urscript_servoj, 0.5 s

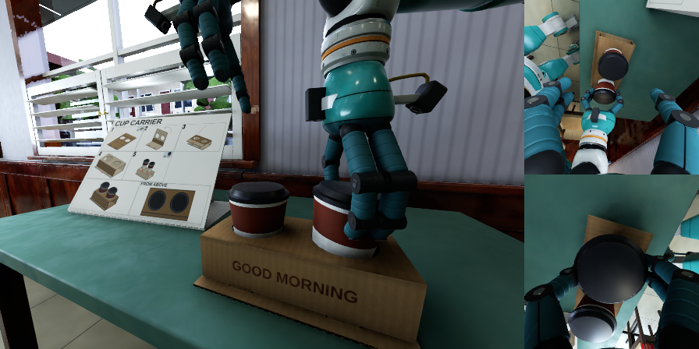R joints 135 75 -91 143 101 -80 -70, 346 -164 100, 4 -7 -100, -96 28 -6, 72, tips 0 -47 145, 12 42 144, -12 42 144. L joints 139 49 -74 99 -58 84 59, 425 -40 245, -11 -24 -96, 92 -40 0, 112, tips 0 65 146, 12 -64 147, -12 -64 147. Torso joints 328. Base. Camera 178 -22 169, 96 -23 -14, -23 -97 0
servoj([2.3512, 1.3163, -1.5914, 2.4879, 1.7607, -1.3962, -1.2210]) # right
rq_move(109) # right
set_thumb([0.000, -0.047, 0.145]) # right
set_index([0.012, 0.042, 0.144]) # right
set_middle([-0.012, 0.042, 0.144]) # right
servoj([2.4262, 0.8523, -1.2917, 1.7213, -1.0209, 1.4729, 1.0341]) # left
rq_move(29) # left
set_thumb([0.000, 0.065, 0.146]) # left
set_index([0.012, -0.064, 0.147]) # left
set_middle([-0.012, -0.064, 0.147]) # left
set_torso([0.328])
set_base([0.000, 0.000, 0.0000])

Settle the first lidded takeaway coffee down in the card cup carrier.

servoj([2.3775, 1.2105, -1.6397, 2.3713, 1.8573, -1.4587, -1.2659]) # right
rq_move(139) # right
set_thumb([0.000, -0.033, 0.144]) # right
set_index([0.012, 0.027, 0.141]) # right
set_middle([-0.012, 0.028, 0.141]) # right
servoj([2.4295, 0.8524, -1.2903, 1.7205, -1.0194, 1.4752, 1.0352]) # left
set_torso([0.327])
set_base([0.000, 0.000, -0.0001])
